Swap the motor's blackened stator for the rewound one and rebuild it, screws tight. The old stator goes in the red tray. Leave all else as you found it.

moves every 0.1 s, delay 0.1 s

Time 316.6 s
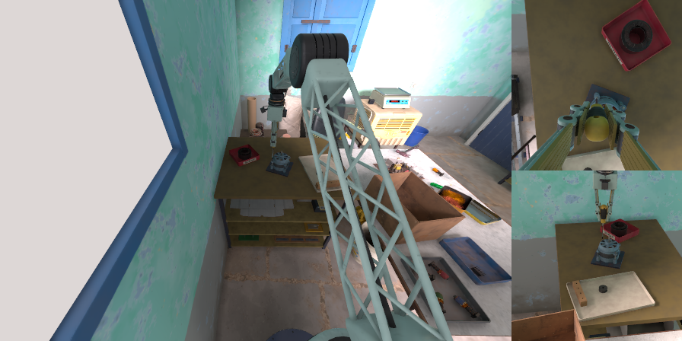C541 R531650494500600500511500599031e541524384

R504499492499459500500
R506500489499460500500
R508499487499460500500
R511499486500460500500
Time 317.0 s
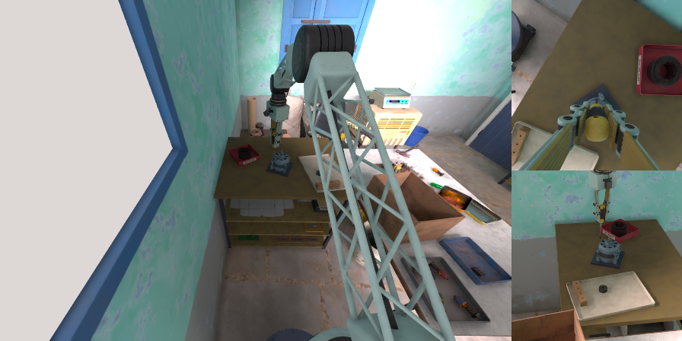C541 R533650490500600500452500588031e542519382

R514500487499461500500
R517500488499461500500
R519500489499461500500
R522500491499462500500
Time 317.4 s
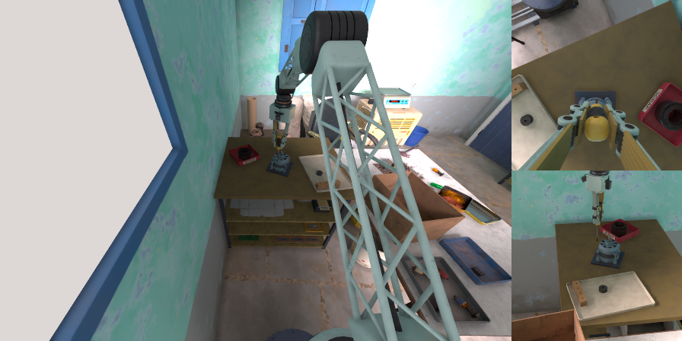C541 R539650484500600500411500546031e545514378

R525500496500462500500
R526499499499462500500
R525499503499462499500
R525500508500462499500
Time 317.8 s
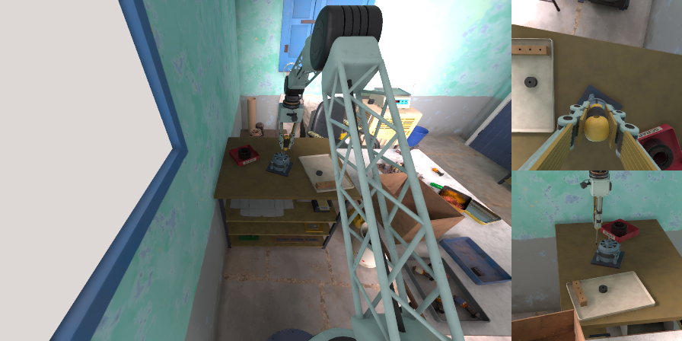C541 R549649483499600500400499491031e551512377

R524500512500462499500
R521500515500461500500
R517501520501461500500
R515501522501461500500
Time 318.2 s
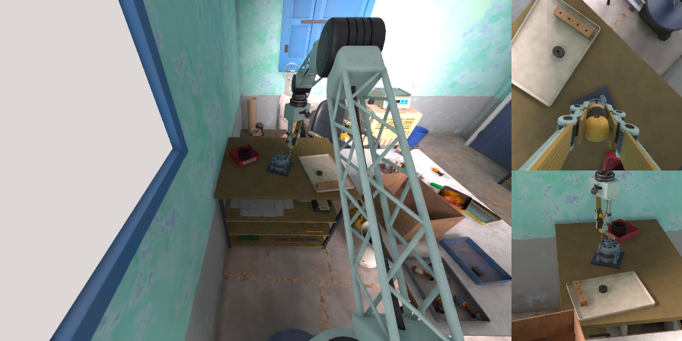C541 R559649488500600499422499438031e557516380

R511500522501460499500
R506500522501459499500
R503500522501459500500
R500501520502459500500
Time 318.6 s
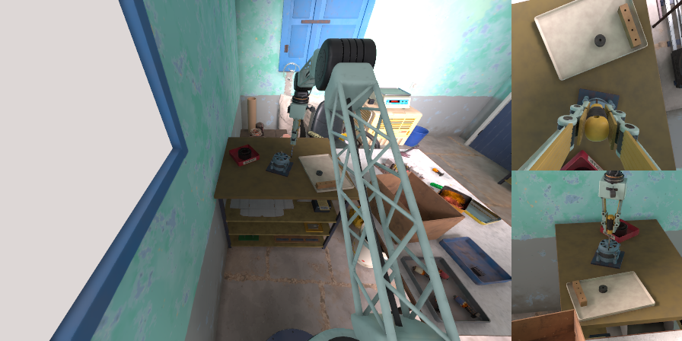C541 R563649498500600499471499404031e559526386

R498501517501459500500
R497500514501459500500
R497502511501459500500
R497504507501459500500
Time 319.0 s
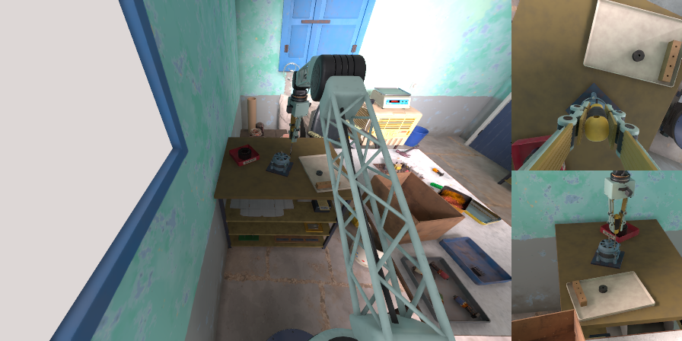C541 R562650504500600499532499405031e559535390

R498504505501462500500
R499506503500470500500
R500506501500480501500
R500503500501491501500
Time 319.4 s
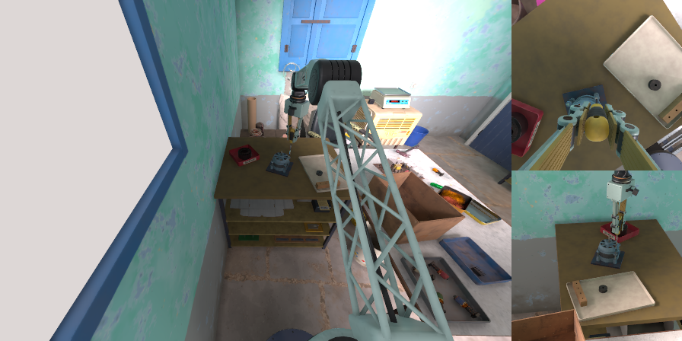C541 R562652506501600499574499433031e558539392

hold
R500499499500500500500
hold
R499500500
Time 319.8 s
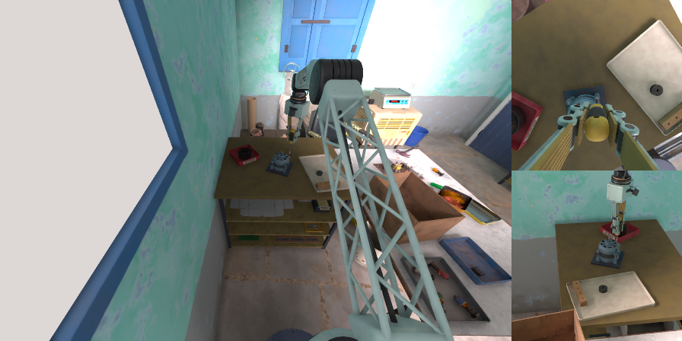C541 R562652506500600500577500436031e559538392

R499500500500499500500
R500503500
R501506500
R501507500
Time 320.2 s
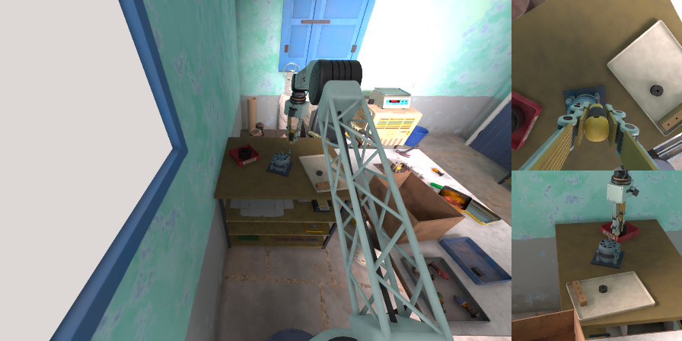C541 R562653506500600500578500437031e559538392

R500505500500503500500
R500503500500512500500
R500503500500517500500
R500502500500511500500
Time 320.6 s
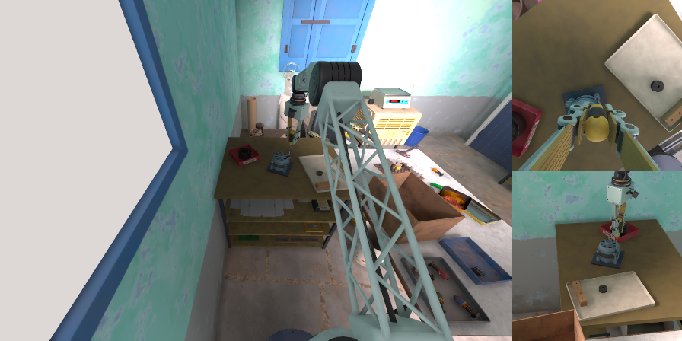C541 R562655506500600500570500429031e559539392

hold
R500502500500501500500
hold
hold
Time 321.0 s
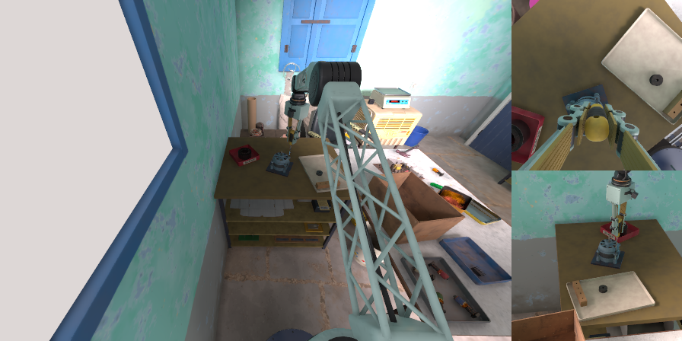C541 R562655506500600500565500424031e559540392

R500502500500517500500
R500502500500534500500
R500502500500541500500
R500502500500541500500
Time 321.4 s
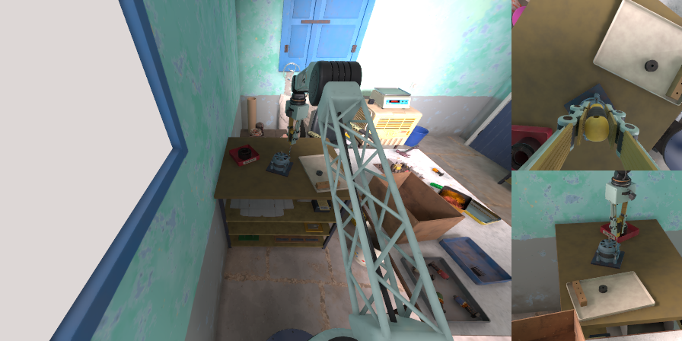C541 R562655506500600500538500408031e559539392

R500502500500541500500
R500502500500542500500
R500502500500542500500
R500502500500541500500
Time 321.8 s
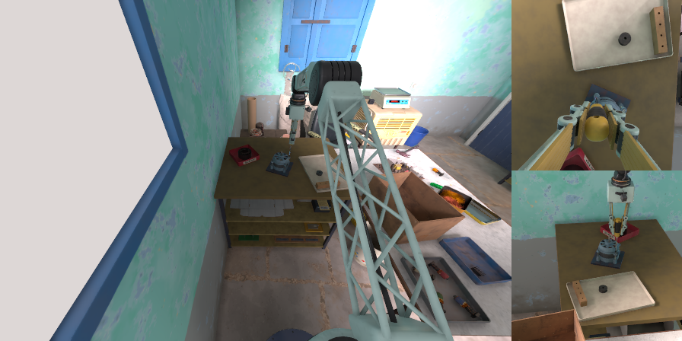C541 R562655506500600500478500403031e559539392

R500502499500541500500
R500502499500542500500
R500502500500542500500
R500502500500541500500
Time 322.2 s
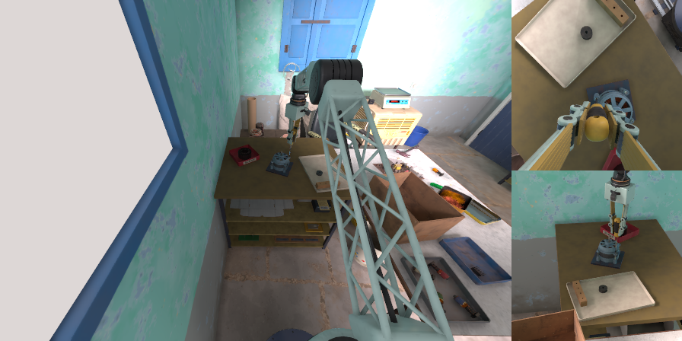C541 R562655506500600500425500433031e559538392

R500502500500541500500
R500502500500542500500
R500502500499541500500
R500502500500541500500
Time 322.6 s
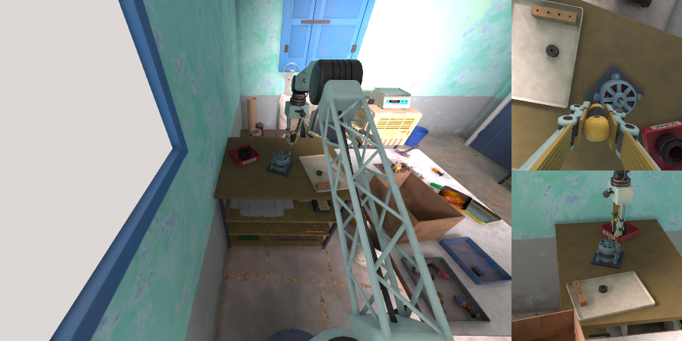C541 R562655506500600500401500489031e559538392

R499502500500541500500
R499502500500541500500
R499502500500541500500
R500502500500541500500
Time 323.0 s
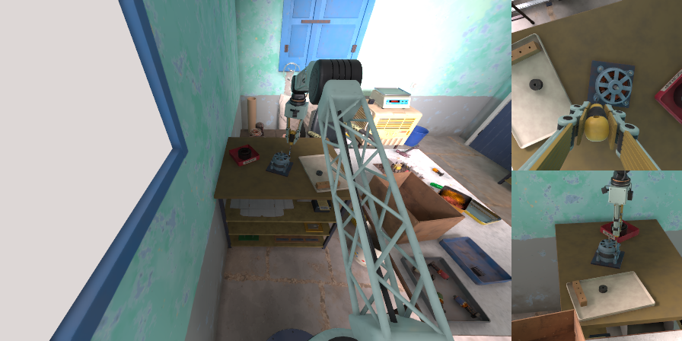C541 R561655506500600500412500548031e559538392

R500502500499541500500
R500502500500541500500
R499502500500541500500
R500502501500541500500
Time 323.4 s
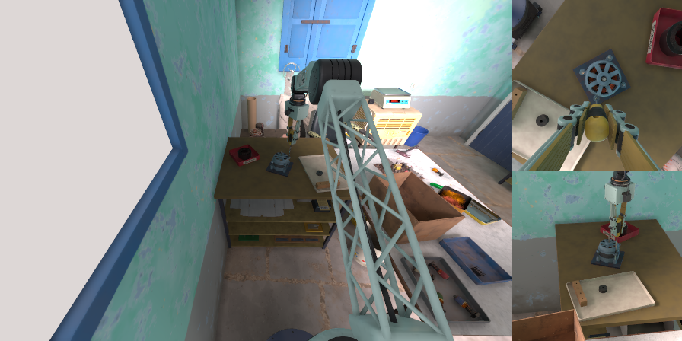C541 R561655506500600501456499590031e558538392

R500502501499541500500
R500502500500541500500
R500502500500541500500
R500502500500540500500
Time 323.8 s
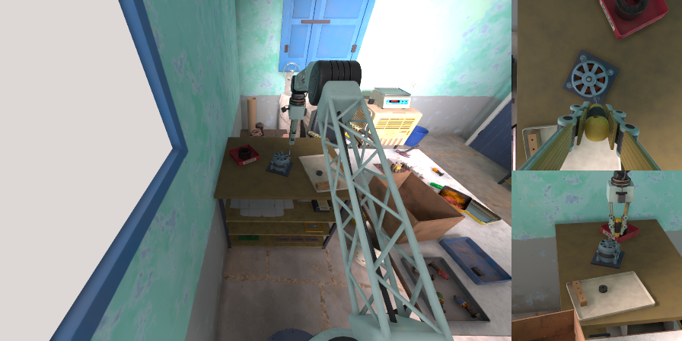C541 R561655506500600500516500599031e558539392

R500502501500541500500
R500502501500541500500
R500502501500541500500
R500502501500541500500
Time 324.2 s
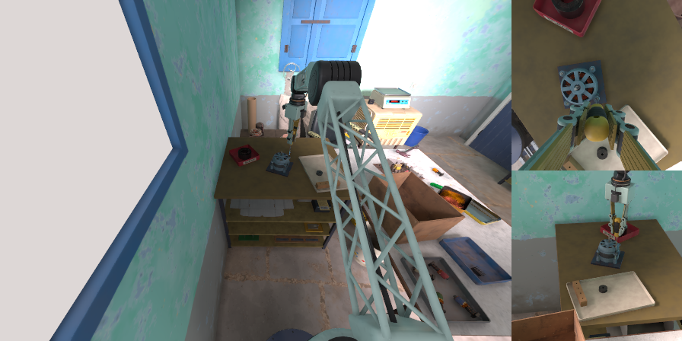C541 R561655506500600500570500571031e558539392

R500502500500541500500
R500502500500537500500
R500502500500525500500
R500501500500511500500
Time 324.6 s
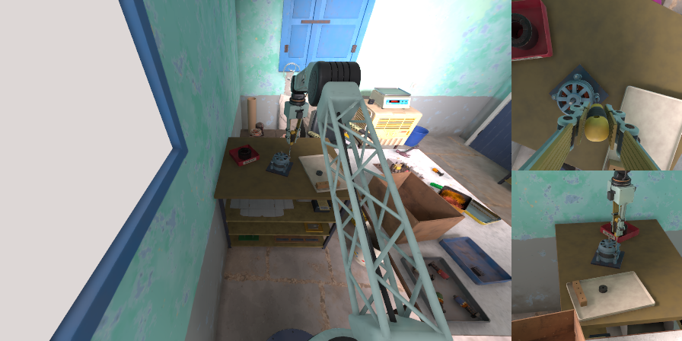C541 R561655506500600500597500523031e558540392

R500499500500500500500
R500496500500490500500
R500495500500475500500
R499496500500463500500
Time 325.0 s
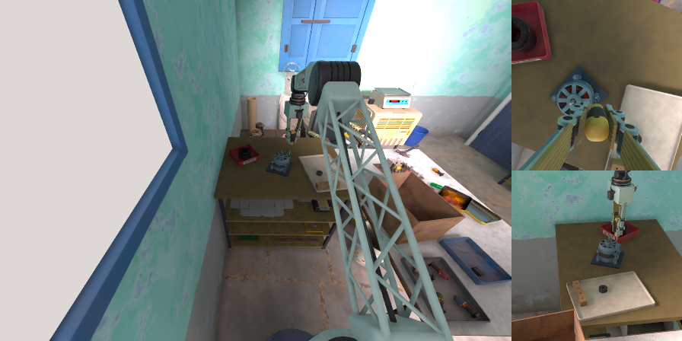C541 R561654506500600500596500528031e558539392

R499498500500460500500
R500499500500460500500
R500499499500460500500
R500500499500459500500
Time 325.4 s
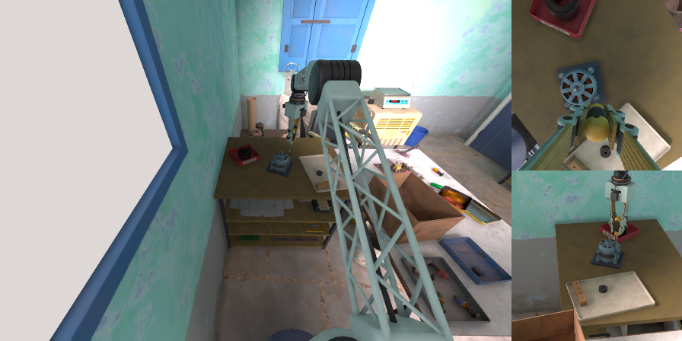C541 R561653506500600500563500577031e558539392

R500500500500459500500
R500500500499459500500
R500500500499460500500
R500500500500460500500
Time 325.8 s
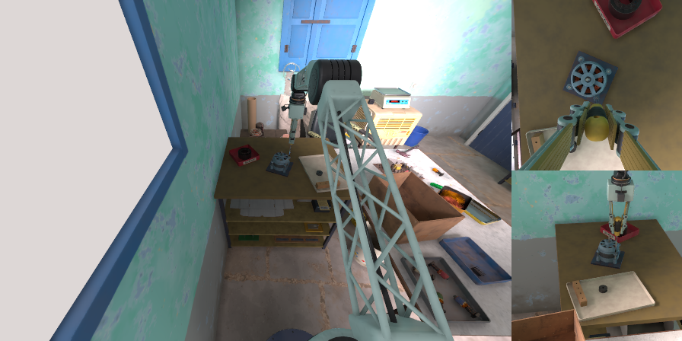C541 R561653506500600500507500600031e558538392

R500499499500460500500
R500500499500459500500
R500501500500459500500
R500500500500459500500
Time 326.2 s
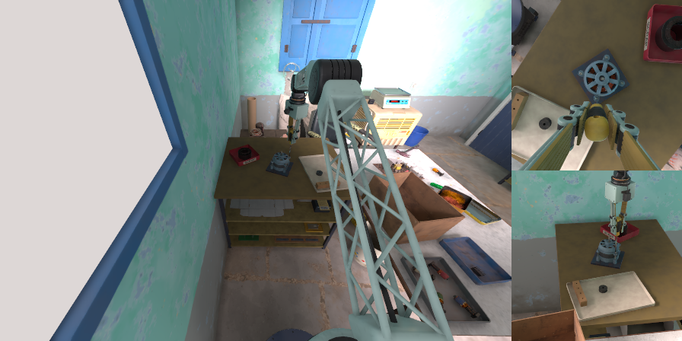C541 R561654506500600500449500586031e558538392

R501499500500459500500
R501500500500460500500
R501500500500460500500
R500500500500459500500
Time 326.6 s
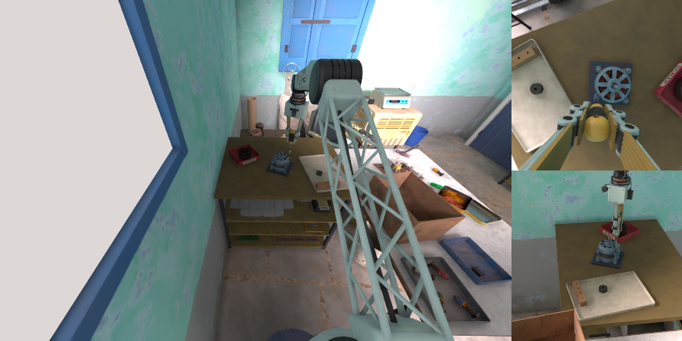C541 R561654506500600500409500541031e558538392

R500500500500459500500
R500500500500459500500
R501500500500459500500
R501500500500459500500
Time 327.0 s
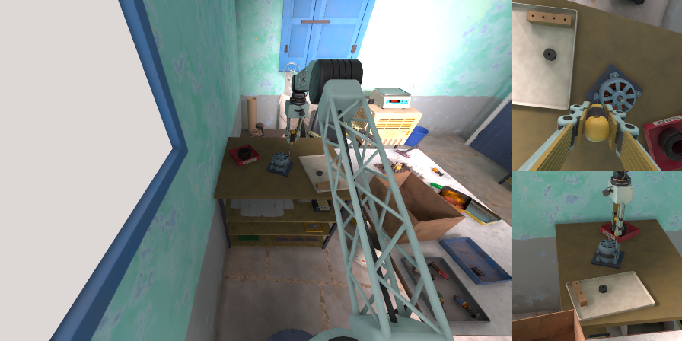C541 R561654506500600500402500480031e559538392

R500500500500459500500
R500500500500460500500
R500499500500460500500
R501500501500459500500
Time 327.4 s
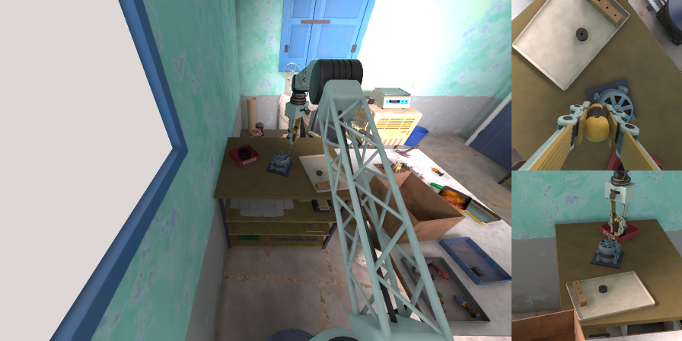C541 R562654506500600500431500428031e559538392

R500500501500459500500
R500500500500460500500
R500500500500460500500
R500502500500464500500
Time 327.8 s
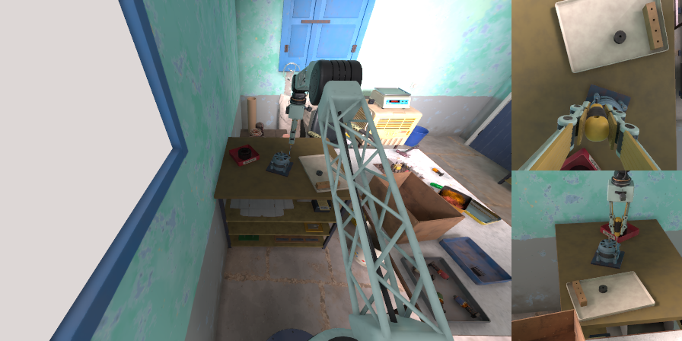C541 R562654506500600500485500401031e559539392

R500505500500473500500
R500505500500484500500
R500502500501493500500
hold
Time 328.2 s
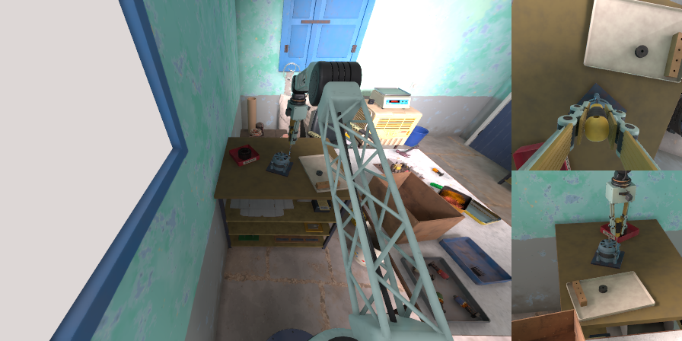C541 R562655506500600500520500402031e559539392

hold
hold
R500502500500517500500
R500502500500534500500
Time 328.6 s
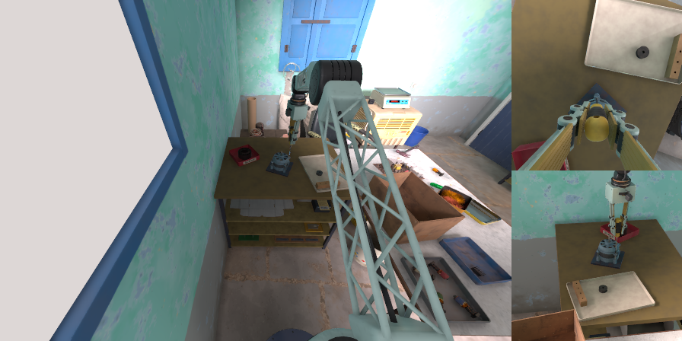C541 R562655506500600500518500402031e559539392

R500502500500541500500
R500502500500542500500
R500502500500542500500
R500502500500542500500
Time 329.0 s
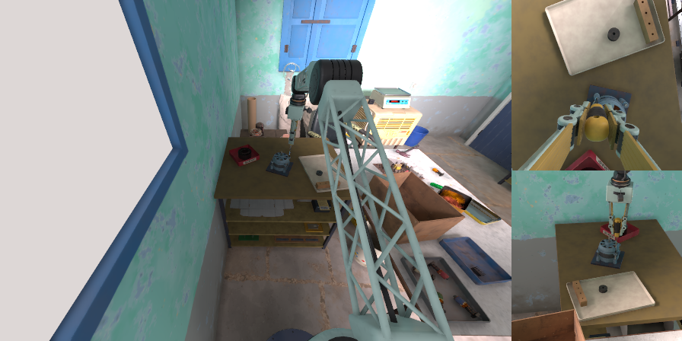C541 R562655506500600500460500408031e559538392

R500502500500541500500
R500502499500541500500
R500502500500542500500
R500502500500542500500
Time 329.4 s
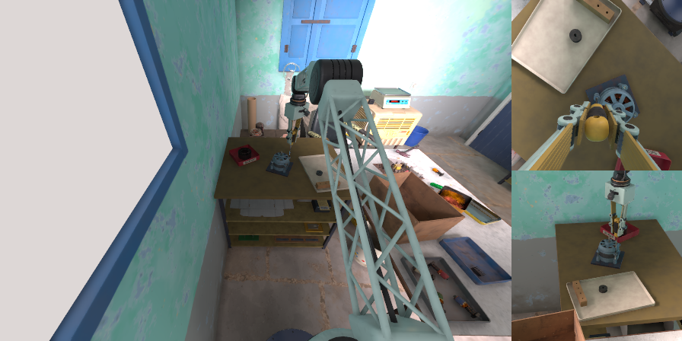C541 R562655506500600501415500447031e559538392

R500502500500542500500
R500502500500542500500
R500502500500542500500
R499502500500542500500
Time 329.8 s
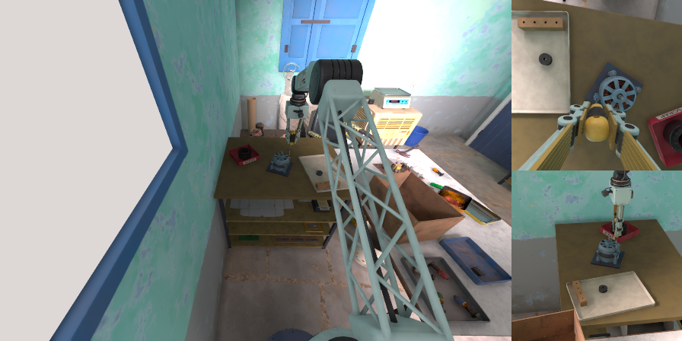C541 R562655506500600500400500506031e559538392

R499502500500542500500
R499502500500541500500
R500502500500541500500
R500502500500542500500
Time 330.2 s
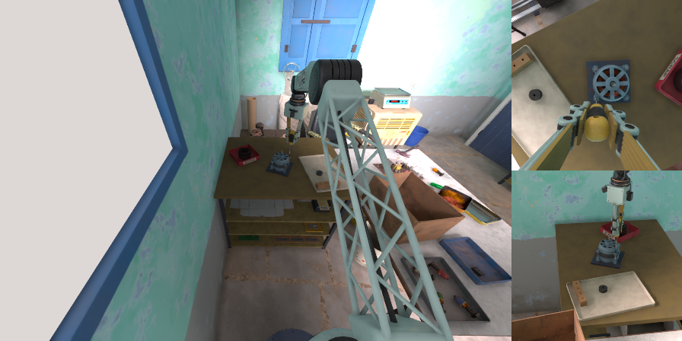C541 R561655506500600500421500562031e558538392

R500502500500542500500
R500502500500542500500
R500502500500542500500
R500502500500541500500
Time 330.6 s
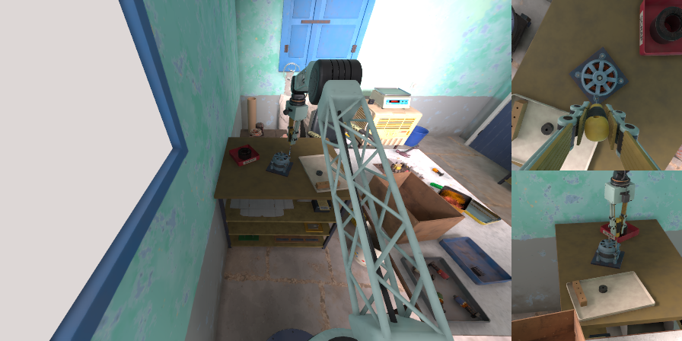C541 R561655506500600501472500596031e558538392

R500502500500541500500
R500502500500542500500
R500502501499542500500
R500502501499542500500
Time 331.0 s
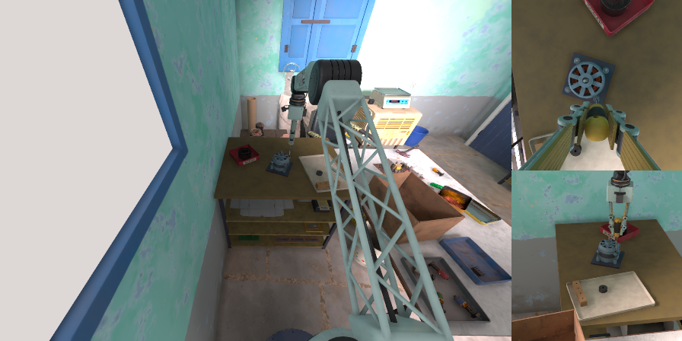C541 R561655506500600500532500595031e558538392

R500502500500541500500
R500502500501541500500
R500502500500542500500
R500502501499541500500
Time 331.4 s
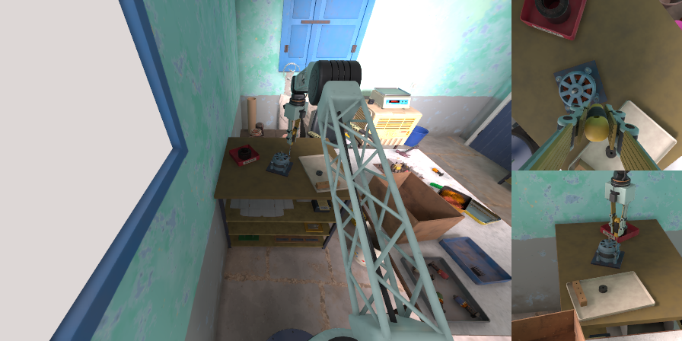C541 R561655506500600501580499560031e558539392

R500502501500537500500
R500502500501526500500
R500501500500513500500
R500498500500501500500
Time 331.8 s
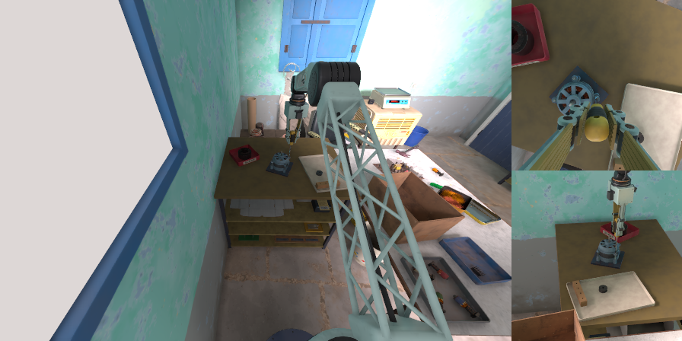C541 R561655506500600500598500518031e558540393

R500496500500489500500
R499495500500475500500
R499497500500464500500
R499498499500459500500
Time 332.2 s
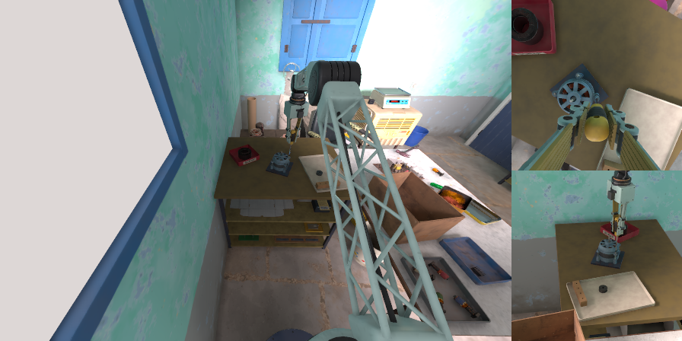C541 R561654506500600500591500541031e558539392

R500498499500459500500
R500499500500460500500
R500500500499460500500
R500500500500459500500
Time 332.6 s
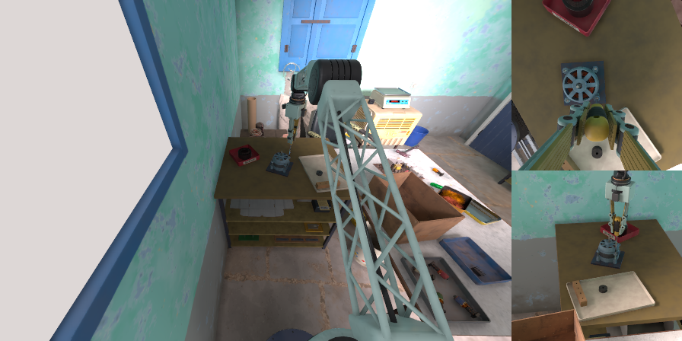C541 R561653506500600500551500586031e558538392

R500501500500459500500
R500499499500459500500
R500500500500460500500
R500500499500460500500
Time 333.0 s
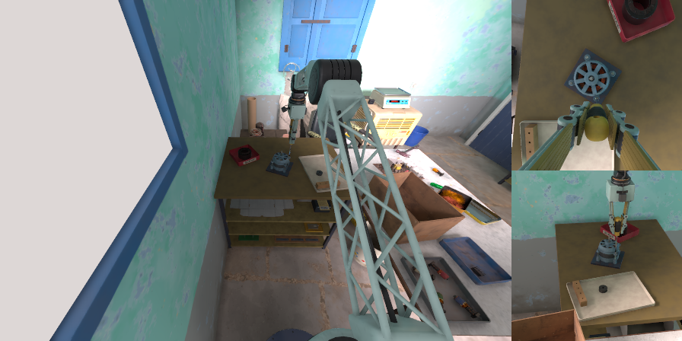C541 R561653506500600500492500600031e558538392

R500500500500459500500
R500499500500459500500
R501500500500459500500
R501500500500459500500
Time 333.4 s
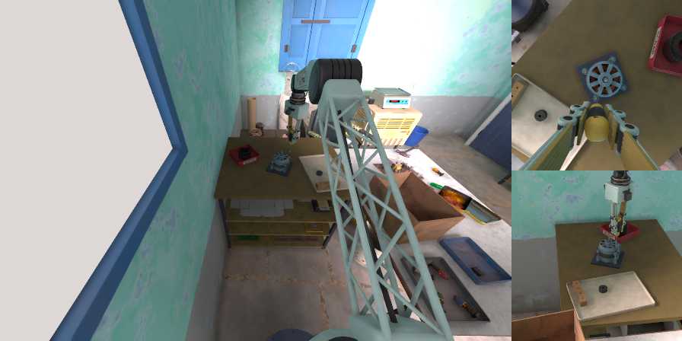C541 R561653506500600500436500577031e558538391

R500500500500460500500
R500500500500459500500
R501500499500459500500
R501500500500459500500
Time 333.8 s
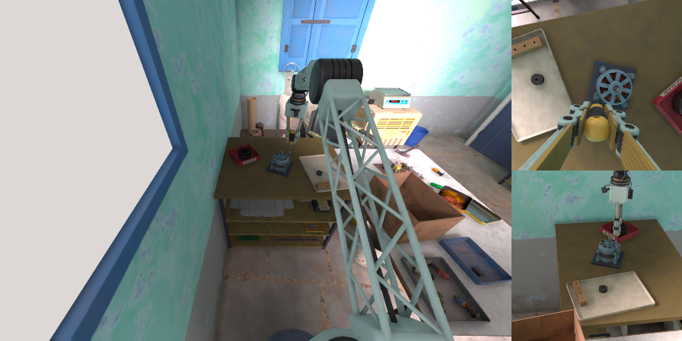C541 R561653506500600500403500526031e559537391

R500500500500460500500
R500501500500460499500
R501500500500459499500
R500499500500459500500
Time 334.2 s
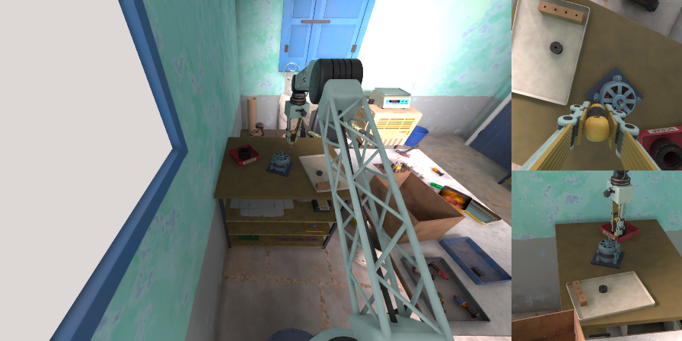C541 R562654506500600500406500466031e559538392

R500500500500459500500
R500500500500459500500
R501500501500459500500
R501500501500460500500
